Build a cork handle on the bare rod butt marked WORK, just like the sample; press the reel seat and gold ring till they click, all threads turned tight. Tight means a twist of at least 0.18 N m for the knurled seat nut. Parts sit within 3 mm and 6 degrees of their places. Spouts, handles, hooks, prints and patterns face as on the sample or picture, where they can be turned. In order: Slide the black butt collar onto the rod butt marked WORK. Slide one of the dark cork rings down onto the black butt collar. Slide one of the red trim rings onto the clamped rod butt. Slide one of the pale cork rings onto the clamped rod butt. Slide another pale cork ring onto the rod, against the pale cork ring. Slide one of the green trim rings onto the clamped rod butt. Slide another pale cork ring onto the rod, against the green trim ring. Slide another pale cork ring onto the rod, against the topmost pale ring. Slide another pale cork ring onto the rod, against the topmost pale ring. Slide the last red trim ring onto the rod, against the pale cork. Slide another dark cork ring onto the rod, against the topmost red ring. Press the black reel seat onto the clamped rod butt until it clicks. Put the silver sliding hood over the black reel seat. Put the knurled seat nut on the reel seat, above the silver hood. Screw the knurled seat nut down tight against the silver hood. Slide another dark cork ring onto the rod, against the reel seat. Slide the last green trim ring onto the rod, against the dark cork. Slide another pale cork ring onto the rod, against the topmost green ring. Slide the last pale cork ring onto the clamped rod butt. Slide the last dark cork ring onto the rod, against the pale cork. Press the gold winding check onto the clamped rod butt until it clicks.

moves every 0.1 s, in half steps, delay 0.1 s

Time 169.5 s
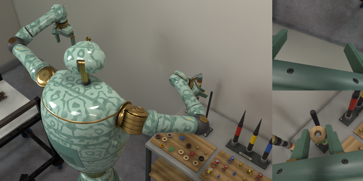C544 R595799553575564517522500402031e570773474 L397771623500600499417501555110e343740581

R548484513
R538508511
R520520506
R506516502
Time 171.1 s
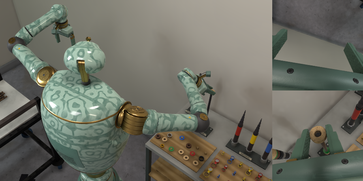C544 R605802556575564517522500402031e570774475 L397770623500600499417501555110e343740581

R500528500
R500552500
R500580500
R500598500
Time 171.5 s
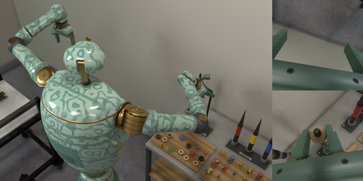C544 R605811556575564517521500402031e569777475 L397770623501600499417501555110e343740581

R500608500
R498610500
R498610500
R498610500
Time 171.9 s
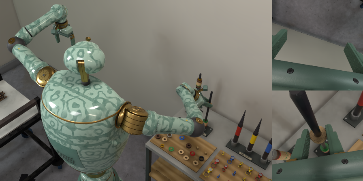C544 R605832556575564516521500402031e565785477 L397770623500600499417501555110e343740581

R498608500
R498606500
R498598500e474526524
R498584500
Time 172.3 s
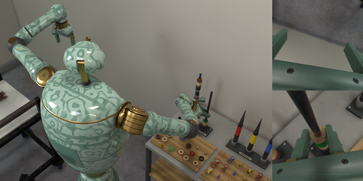C544 R605853556576563516521500402030e559791481 L397770623500600499417501555110e343740581

R498562500
R496542500
R498524500
hold
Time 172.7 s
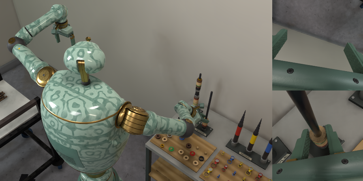C544 R605861556576563517521500402030e556794484 L397770623501600500417501555110e343739581

hold
hold
R498512500500500504511
hold
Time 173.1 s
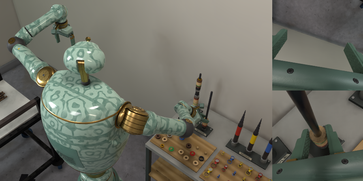C544 R605862556575564517521500402042e556794484 L397770623500600499417501555110e343740581

hold
hold
R486494496
R468490492
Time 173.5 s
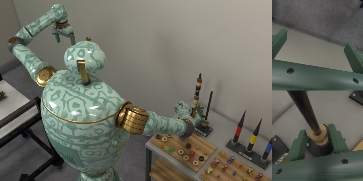C544 R604863556575564517521501402041e556794483 L397770623500600499417501555110e343740581

R456490483
R452492469
R461500447
R471510422
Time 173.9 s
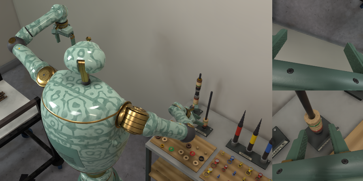C544 R594861550575565517522501402041e558796475 L397770623500600499417501555110e343740581

R479518408
R483520402
R483522402e513488428
R483522404e511484434
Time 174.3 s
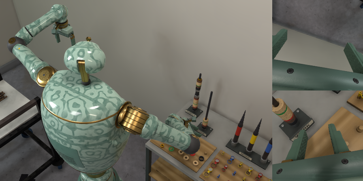C544 R590865529575564517522501402041e561795458 L397770623500600499417501555110e343740581

R483520404
R483520402
R483520402
R483520404
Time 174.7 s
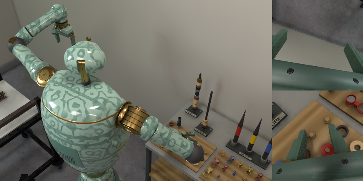C544 R586870508575564517522501402041e562791444 L397770623500600499417501555110e343740581

R485518416
R487514436
R493508460
R498504484
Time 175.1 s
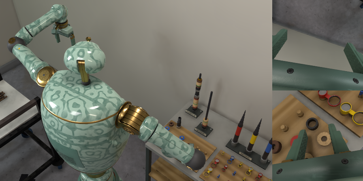C544 R583873494575564517522501402041e561788436 L397770623500600499417501555110e343740581

hold
R500500500
hold
R500508500
R502524500
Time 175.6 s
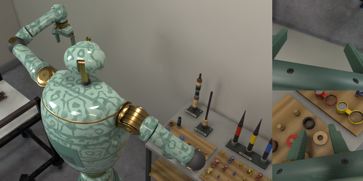C544 R583873493575564517521500402041e561789436 L397770623500600499417501555110e343740581

R502534500
R500532500
R498522500
R498510500
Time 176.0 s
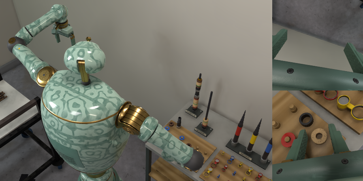C544 R584880494575564517521500402041e559793438 L397770623500600499417501555110e343740581

hold
hold
R500500500500500500480
hold
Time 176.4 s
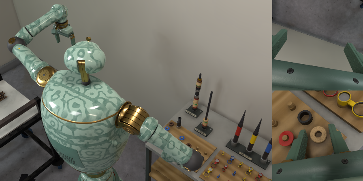C544 R584881494575564517521500402031e559793438 L397770623500600499417501555110e343740581

hold
hold
R500484500
R500458500
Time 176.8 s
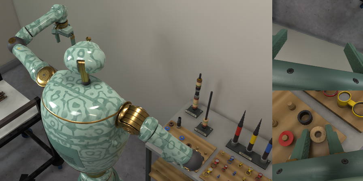C544 R583880494575564517521500402031e559792438 L397770623500600499417501555110e343740581

R504432510e522460488
R512412530
R519406546
R521406558
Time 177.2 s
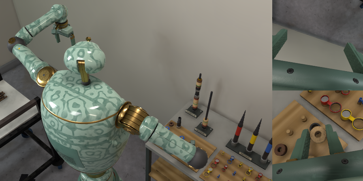C544 R585862499575565517521500402031e564784436 L397770623500600499417501555110e343740581

R521408562
R523410564
R523412564
R521412564
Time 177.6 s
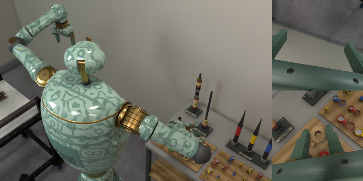C544 R590842513575564517522500402031e567779440 L397770623500600499417501555110e343740581

R521412564
R523412564e515486540
R523410564e515484546
R521410564
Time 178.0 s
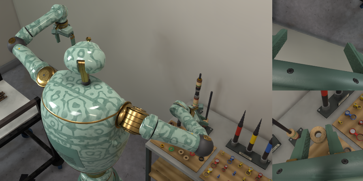C544 R595823527575564517522500402031e570776448 L397770623500600499417501555110e343740581

R521410564
R521412564
R521414564
R521416564
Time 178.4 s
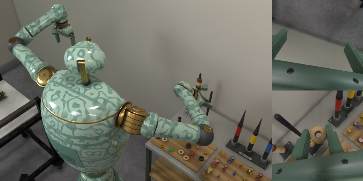C544 R599803541575565517522500402031e572774461 L397770623500600499417501555110e343740581

R521434564
R521466564
R517496552
R510516532
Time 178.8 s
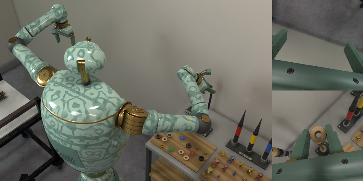C544 R604795554574565516521500402031e571772474 L397771623500600499417501555110e343740581

R504520514
hold
hold
hold
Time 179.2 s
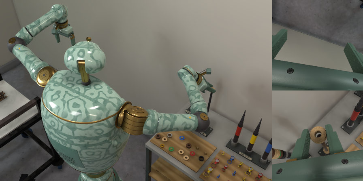C544 R604797556575564517522500402031e570773476 L397770623500600499417501555110e343740581

hold
R502504500
R504508500
R502518500
R500524500
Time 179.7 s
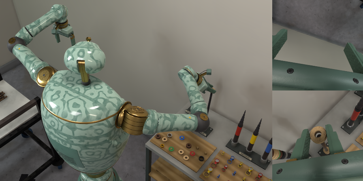C544 R605799556575564517522500402031e570774476 L397770623500600499417501555110e343740581

R500518500
hold
hold
hold
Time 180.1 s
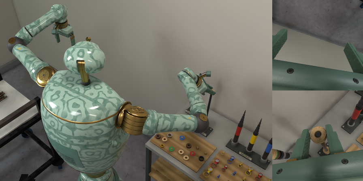C544 R605801556575564517522500402031e570775475 L397770623500600499417501555110e343740581

R500532500
R500564500
R500592500
R500610500
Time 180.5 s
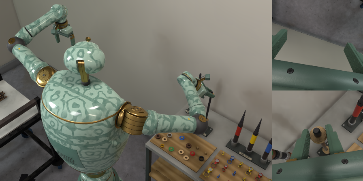C544 R605812556575564517521500402031e568779475 L397770623501600499417501555110e343740581

R500620500
R498622500
R498622500
R498620500
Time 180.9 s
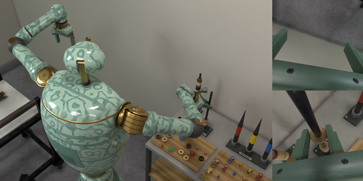C544 R605837556575564516521500402031e564787477 L397770623500600499417501555110e343740581

R498612500e474530522
R498600500
R498574500500498502500
R498550500
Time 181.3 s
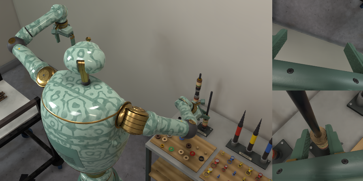C544 R605856557575564516521500402031e558793482 L397770623500600499417501555110e343740581

R498528500
hold
hold
hold
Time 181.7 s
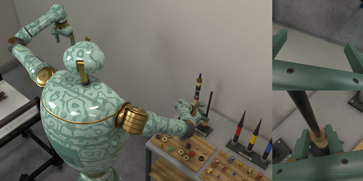C544 R605858557576563517521500402031e557793482 L397770623501600499417501555110e343740581

R498516500500500504511
hold
hold
hold
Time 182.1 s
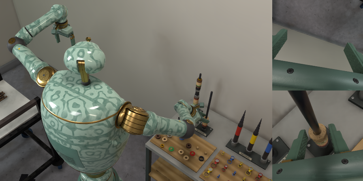C544 R605860557575564517521500402042e557794483 L397771623500600499417501555110e343740581

R494494498
R476490494
R454488489
R436492481
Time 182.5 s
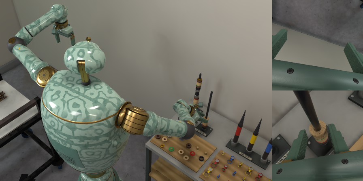C544 R600858556575564517521501402042e557795480 L397770623500600499417501555110e343740581

R424500477500502500500
R414514471500504500500
R406526465500504500500
R403530463500504500500
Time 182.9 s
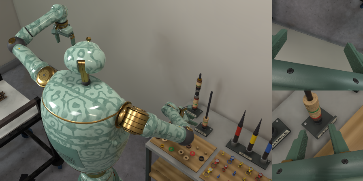C544 R582861550575564516520501402042e554801475 L397770623500600499417501555110e343740581

R404530465500506500500e464538490
R404528465500506500500
R404528465498506500500
R404530465
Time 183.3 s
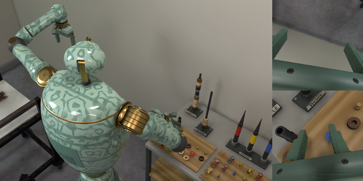C544 R560867542575564512516501401042e545810472 L397770623500600499417501555110e343740581

R408528465500504500500
R424522471
R446516481500504500500
R472510490
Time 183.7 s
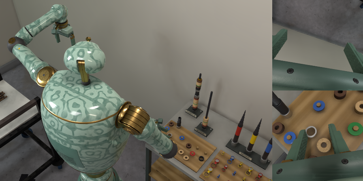C544 R544872536576564511513501401042e535817469 L397770623500600499417501555110e343740581

R492504496
hold
hold
R500516498
R502534496
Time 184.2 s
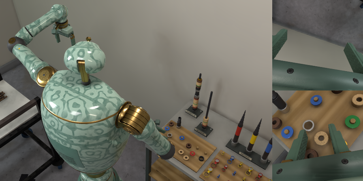C544 R543873536576564510513501401042e534818470 L397770623500600499417501555110e343740581

R502538498
R502530498
R500518498
hold
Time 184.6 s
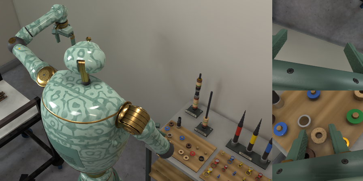C544 R543881535576564510513500401042e533818471 L397770623500600499417501555110e343740581

hold
R498498500500500500480
hold
hold
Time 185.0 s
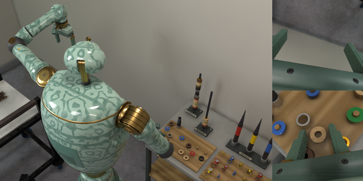C544 R543881535576564510513500401031e532818471 L397770623500600499417501555110e343740581

hold
R500496498
R502472500e514494496
R506444502
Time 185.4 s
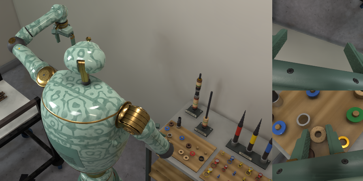C544 R543879535576564510513501401031e534817471 L397771623500600499417501555110e343740581

R522422506500500500500
R538408511500498500500
R552406517
R560408519500498498500
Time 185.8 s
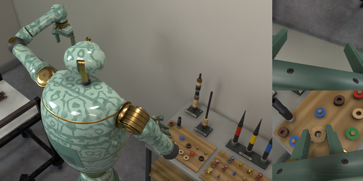C544 R550860538575565511514501401031e540814467 L397770623500600499417501555110e343740581

R564408521500498498500e544468501
R564410521500498500500
R564412521500498500500
R564412521500496500500
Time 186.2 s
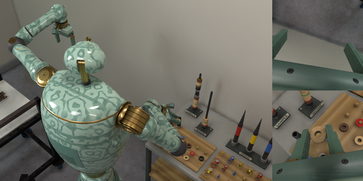C544 R564840542575565513516501401031e549807468 L397770623500600499417501555110e343740581

R564410521
R562410521500498500500
R562412521500498498500
R562412521500496498500e536452518
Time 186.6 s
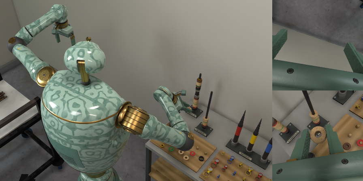C544 R578820547575564514518500402031e556799471 L397770623500600499417501555110e343740581

R562412521
R562410521500498500500
R562414521500496500500
R562424521
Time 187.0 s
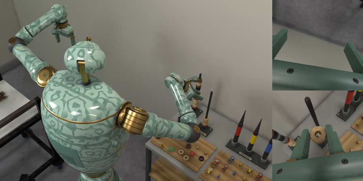C544 R591801551575565516521500402031e563788475 L397770623500600499417501555110e343740581

R564450521
R562480519
R542506513
R520522506
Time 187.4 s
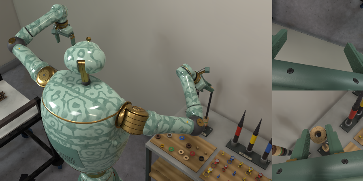C544 R604795555575565516521500402031e566782478 L397770623500600499417501555110e343740581

R508518502
hold
R498500498
hold
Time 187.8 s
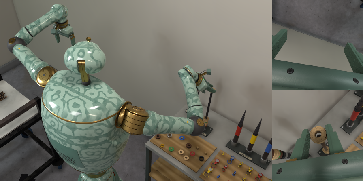C544 R605798556575564517521500402031e566782477 L397770623500600499417501555110e343740581

hold
R502502502
R502506502
R500516502
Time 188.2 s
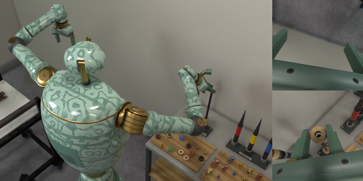C544 R605798556575564516521500402031e566782477 L397770623500600499417501555110e343740581

R500524500
R500518498
R500512500
hold
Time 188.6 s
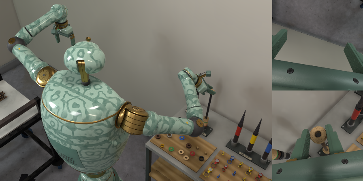C544 R605801556575564517521500402031e566783477 L397770623500600499417501555110e343740581

hold
R500532500
R500562500
R500590500
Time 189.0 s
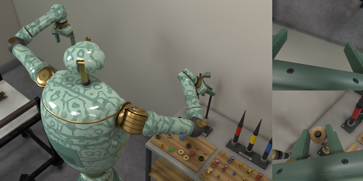C544 R605807556575564516521500402031e565785476 L397770623501600499417501555110e343740581

R498608500
R498616500
R498618500500498502500
R498618500
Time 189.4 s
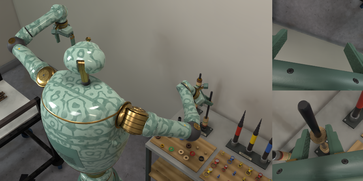C544 R605829556576563516521500402030e561791475 L397770623500600499417501555110e343740581

R498616500
R498608500
R498594500
R498572500
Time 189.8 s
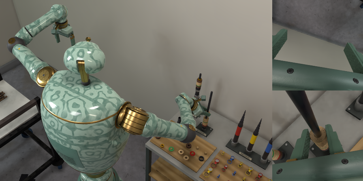C544 R606850556575564517521500402030e557797478 L397770623500600499417501555110e343740581

R498548500
R498526500
hold
hold
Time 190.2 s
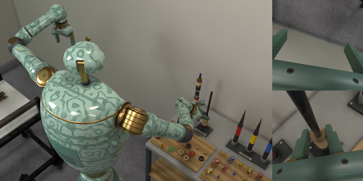C544 R606855557576563517521500402030e555798479 L397770623501600500417501555110e343740581

hold
R496516500500500504512
hold
hold
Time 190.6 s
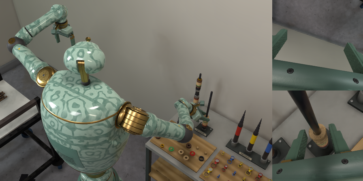C544 R605857557575564517521500402042e555798480 L397771623500600499417501555110e343740581

R500498500
R488494496
R468488492
R456490483
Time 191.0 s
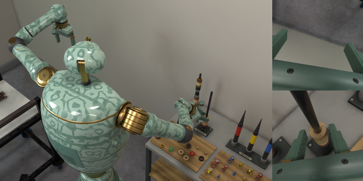C544 R602856556575564517522501402042e555799478 L397770623500600499417501555110e343740581

R454494471
R455508453
R463522433e505506442
R471532418
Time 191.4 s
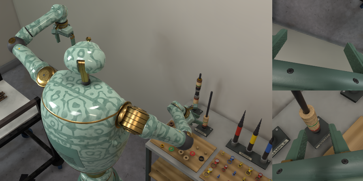C544 R592857546575564517522501402042e555801468 L397770623500600499417501555110e343740581

R475538412
R475540412
R475536414
R475536414
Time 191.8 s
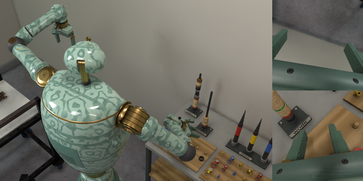C544 R587865527575564517522501402042e555801452 L397770623500600499417501555110e343740581

R475538414
R477532424
R481524442
R490516464
